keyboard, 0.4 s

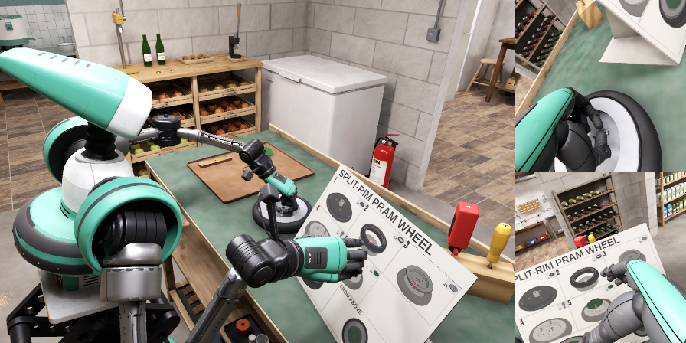R 138 465 554, 23 56 80, 97 -9 -22, 96, tips 15 -12 123, 21 106 124, 4 106 125, -13 107 122, -28 104 102. L 82 670 946, 1 100 0, -96 1 29, 0, tips 18 -35 106, 19 -54 108, 7 -43 68, -10 -41 61, -22 -40 55. Base. Camera 1523, 0 48 88, 100 0 0

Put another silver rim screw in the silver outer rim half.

L> f6 w1
